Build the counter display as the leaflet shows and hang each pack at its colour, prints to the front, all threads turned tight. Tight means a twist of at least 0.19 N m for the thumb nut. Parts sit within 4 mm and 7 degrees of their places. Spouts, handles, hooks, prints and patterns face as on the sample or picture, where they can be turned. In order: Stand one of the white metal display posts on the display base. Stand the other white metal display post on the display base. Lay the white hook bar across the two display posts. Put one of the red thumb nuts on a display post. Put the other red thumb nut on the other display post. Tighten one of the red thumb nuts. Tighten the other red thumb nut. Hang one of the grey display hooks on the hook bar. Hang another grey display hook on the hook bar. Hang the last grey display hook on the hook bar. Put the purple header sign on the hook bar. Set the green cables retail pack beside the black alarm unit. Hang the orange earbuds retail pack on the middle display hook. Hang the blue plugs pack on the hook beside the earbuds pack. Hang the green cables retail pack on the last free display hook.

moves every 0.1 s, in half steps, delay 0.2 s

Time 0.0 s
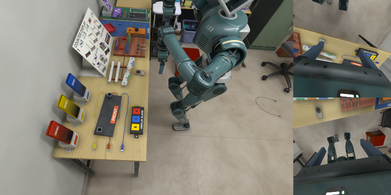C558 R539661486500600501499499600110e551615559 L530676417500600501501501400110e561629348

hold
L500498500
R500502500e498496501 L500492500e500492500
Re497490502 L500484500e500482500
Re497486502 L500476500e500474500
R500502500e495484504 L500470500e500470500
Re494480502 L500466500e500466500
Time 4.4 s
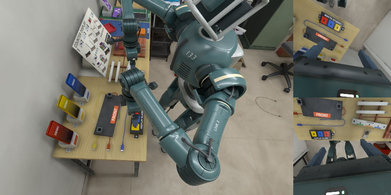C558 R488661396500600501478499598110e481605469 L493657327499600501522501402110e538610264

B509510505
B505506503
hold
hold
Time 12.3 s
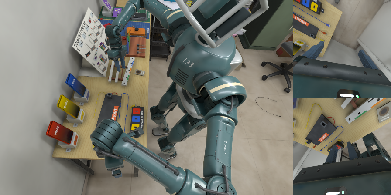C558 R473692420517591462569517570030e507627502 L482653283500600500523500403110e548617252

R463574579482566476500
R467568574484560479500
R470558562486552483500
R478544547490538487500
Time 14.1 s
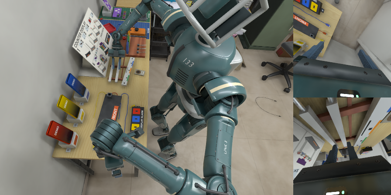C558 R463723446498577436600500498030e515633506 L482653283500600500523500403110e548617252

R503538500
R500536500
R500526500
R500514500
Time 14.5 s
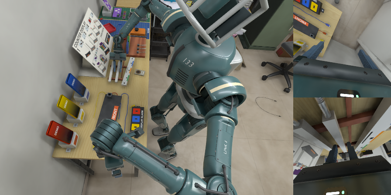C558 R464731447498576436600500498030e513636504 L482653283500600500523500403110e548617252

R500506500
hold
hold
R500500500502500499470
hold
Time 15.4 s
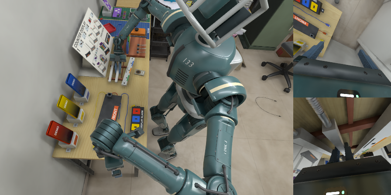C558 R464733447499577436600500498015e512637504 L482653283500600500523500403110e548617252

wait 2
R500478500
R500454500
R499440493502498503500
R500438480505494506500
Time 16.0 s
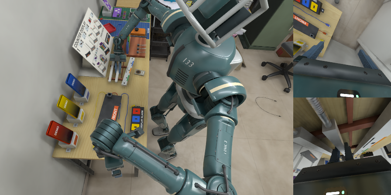C558 R464731447499577436600500498015e512636504 L482653283500600500523500403110e548617252

R496454462510488510500
R494476444517482515500
R491486421527476522500e457498480
R488482403532472528500e436494466
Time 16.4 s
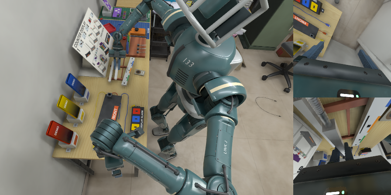C558 R463720443498580440600504502015e516631507 L482653283500600500523500403110e548617252

R483476394535468531500e419494451
R485478390537468532500e406494434
R483476387539466533500
R480474386538466536500
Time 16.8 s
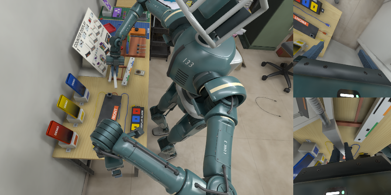C558 R460715420491591460593522529015e498630496 L482653283500600500523500403110e548617252

R480472384538466536500
R482474385537466535500
R480472384537466535500e427480344
R482472385539466533500e445472335
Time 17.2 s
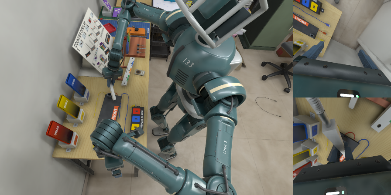C558 R456710396474595483574531559015e477629470 L482653283500600500523500403110e548617252

R482470382539466533500
R483468381539466533500
R483468381536464533500
R483468381536464533500
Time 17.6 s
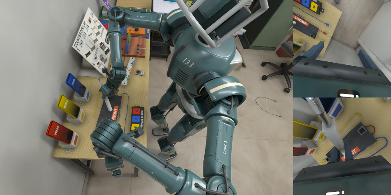C558 R452705374455589499552528581015e470625443 L482653283500600500523500403110e548617252

R484470388535468531500
R487472401531472527500
R490480422524476522500
R493488442518482516500
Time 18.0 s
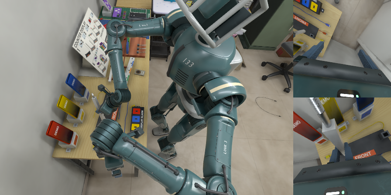C558 R448698349434575507525513596015e473622411 L482653283500600500523500403110e548617252

R494504466510490510500
R498516484504494505500
R499516496
R499508498e497514502
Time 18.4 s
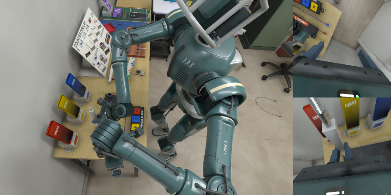C558 R446696336424565508511501599015e480623397 L482653283500600500523500403110e548617252

R500504500e498512504
Re498508501
hold
hold
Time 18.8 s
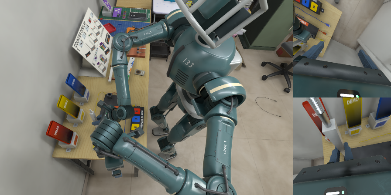C558 R445698335424564507510501599015e480626397 L482653283500600500523500403110e548617252

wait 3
R498504501
R498510501503500500500
R498516501
R499518498
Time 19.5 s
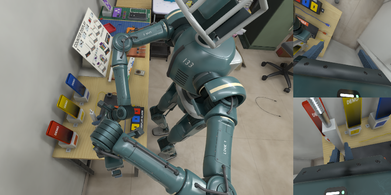C558 R445698335424564507510501599015e480626397 L482653283500600500523500403110e548617252

R498516501
R500516500e500524503
R500522500e499534506
R498528501e501534504
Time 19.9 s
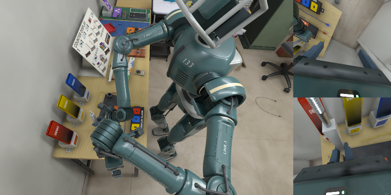C558 R445702336424564508510499599015e480629396 L482653283500600500523500403110e548617252

R498528501e503524500
R498522501
R500514500
R500506500
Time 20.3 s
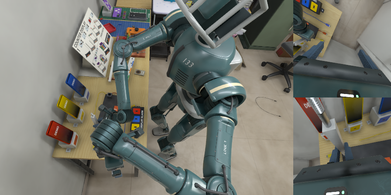C558 R445708336424564508510500599015e481636396 L482653283500600500523500403110e548617252

hold
hold
R498500501500500500515
hold
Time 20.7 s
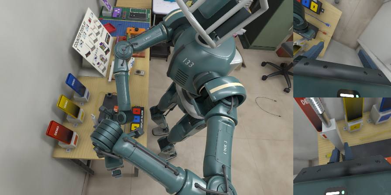C558 R445709336424564508510500599015e481637396 L482653283500600500523500403110e548617252

hold
hold
R512492499
R528478496
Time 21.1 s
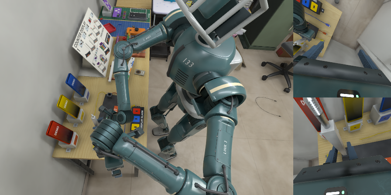C558 R445709336424564508510500599030e481636396 L482653283500600500523500403110e548617252

R539462495
R541448494
R530438497
R514428499
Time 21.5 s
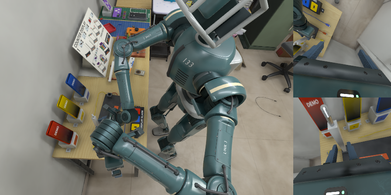C558 R452702335424564508510500599030e481632396 L482653283500600500523500403110e548617252

R503416500
R500402500
R501398504500500500497
R500408513498504497500
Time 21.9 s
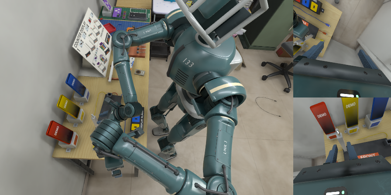C558 R454684335424564508510500599030e479621398 L482653283500600500523500403110e548617252

R499434528492508493500
R498464547486514488500
R497500568480520480500
R496528586473524475500e465524598
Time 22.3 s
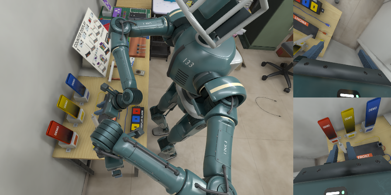C558 R454669341428568508516505599027e476612406 L482653283500600500523500403110e548617252

R497546601468528472500e467540620
R498552608467532470500e476548635
R500554611465532469500e491546641
R499554610465532469500
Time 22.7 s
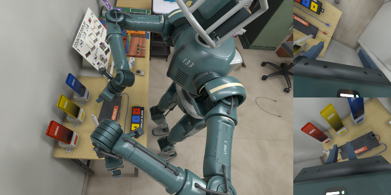C558 R453678361444583504538521590027e470619432 L482653283500600500523500403110e548617252

R498554611465532469500
R499552610464532470500
R498550611464534470500
R498550611465534469500
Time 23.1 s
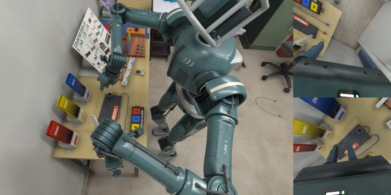C558 R454688382462592493560530574027e472626456 L482653283500600500523500403110e548616252

R496548609465532469500
R495548608465532469500
R496548609464532470500
R495546608464532470500
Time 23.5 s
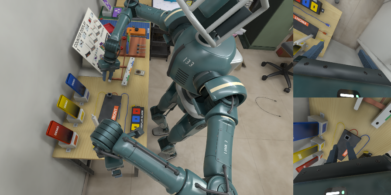C558 R454700408483595473585528544027e493633491 L482653283500600500523500403110e548616252

R495544608467532470500
R494544606467530470500
R494540596466528473500
R495536585470526475500
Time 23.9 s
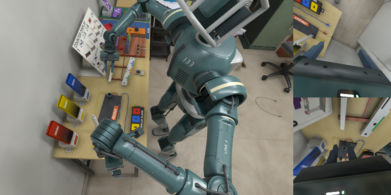C558 R453710431495587452597515517027e509633503 L482653283500600500523500403110e548616252

R496528564478520482500
R496522544485514487500
R498522527491508492500
R500524513495504496500
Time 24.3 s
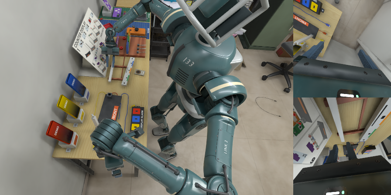C558 R452716446498578438600502499027e513635505 L482653283500600500523500403110e548616252

R500520503
R500510500
hold
R500502500
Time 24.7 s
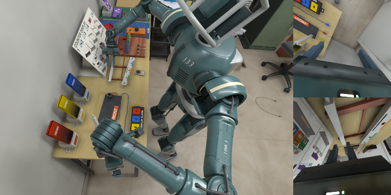C558 R452720448498577436600500497027e512636504 L482653283500600500523500403110e548616252

hold
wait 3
R502506499
R502514499
R500528500
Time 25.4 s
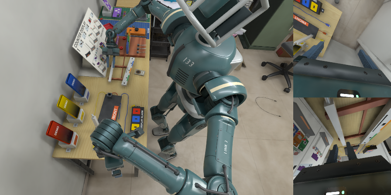C558 R452721448498577436600501497027e512637504 L482653283500600500523500403110e548616252

R500538500
R500540500
R501538502502498499500e480514488
R500528500
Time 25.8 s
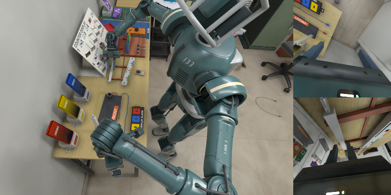C558 R452727448498577436600500498027e511639503 L482653283500600500523500403110e548616252

R499514498500500500500
R501506502
hold
R500500500
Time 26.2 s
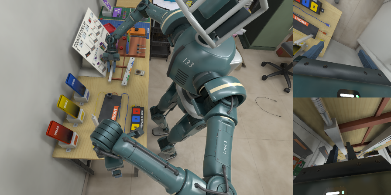C558 R452732448499577436600500498027e508641501 L482653283500600500523500403110e548617252

R500500500500500500473
hold
hold
hold
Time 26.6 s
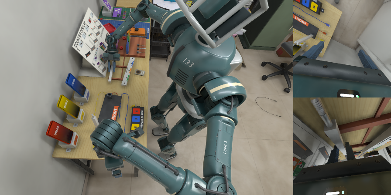C558 R453732448499577436600500498015e508641501 L482653283500600500523500403110e548617252

hold
hold
R500476500
R500452500
R499438496499504496500
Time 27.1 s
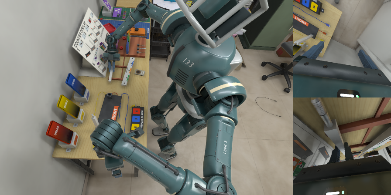C558 R453730448499577436600500498015e509641501 L482653283500600500523500403110e548617252

R501436492498510491500
R502450486498518481500
R503466478496526472500
R503470468496536462500
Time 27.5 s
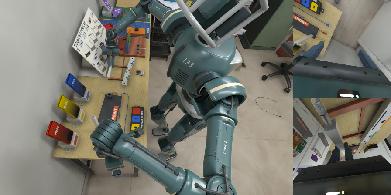C558 R453719447499577436600495493015e512636504 L482653283500600500523500403110e548617252

R502466460496546452500
R503462455497552447500
R502460453495554445500
R502458453494554444500
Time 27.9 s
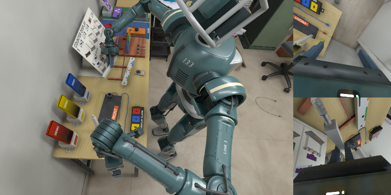C558 R453711438503575434584462461015e511634504 L482653283500600500523500403110e548617252

R503458452494556444500
R503458452495556441500
R503458452495556441500
R502458453496556442500
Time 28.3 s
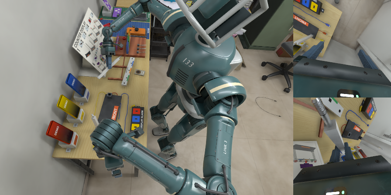C558 R453702428505571430539434436015e509633503 L482653283500600500523500403110e548617252

R500456452496556442500
R500456452496556442500e489484496
R502458453496558442500
R500458454496556442500
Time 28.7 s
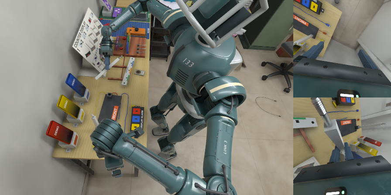C558 R454693418504567426482428433015e507631502 L482653283500600500523500403110e548617252

R500458454496556442500
R499458453496556442500
R499460453496556442500
R500460454495556441500
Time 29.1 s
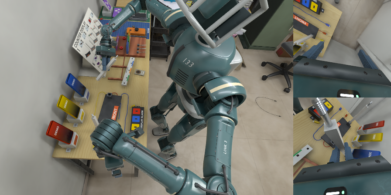C558 R453685408500565424430445454015e505628501 L482653283500600500523500403110e548617252

R500460454496556442500
R501466459498550448500
R500476464497544457500
R499502473496536465500
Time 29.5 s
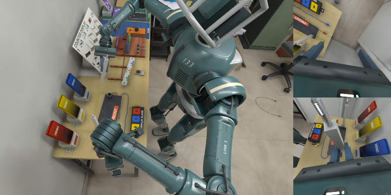C558 R453677398495564423403479489015e501625498 L482653283500600500523500403110e548617252

R501532482498524474500
R500564490498514484500
R499582496499508493500
R499582498
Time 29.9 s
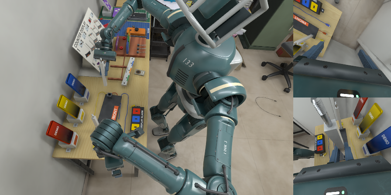C558 R453682394493564423400499509015e498626496 L482653283500600500523500403110e548617252

R498566501e486520485
R498540501
R501518502
R500506500
